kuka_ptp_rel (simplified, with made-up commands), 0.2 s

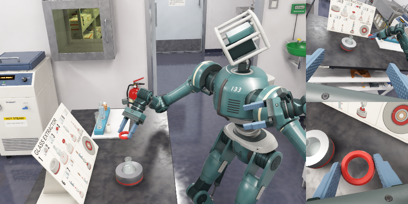R joints 40 37 -26 113 -141 87 23, 555 -211 126, 66 17 -73, 25 -97 0, 58. L joints 9 58 56 135 -62 87 7, 301 288 358, 63 -70 -33, -71 -69 12, 110. Torso joints 369. Base. Camera 1079 943 887, -46 -78 -43, -85 52 -3

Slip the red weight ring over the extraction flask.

R: PTP_REL {A1 5.16, A2 -5.88, A3 -4.18, A4 -4.93, A5 -1.18, A6 0.01, A7 -1.22}
R: GRIP(48.1)
L: PTP_REL {A1 0.06, A2 0.14, A3 -0.05, A4 -0.03, A5 0.03, A6 -0.07, A7 0.07}
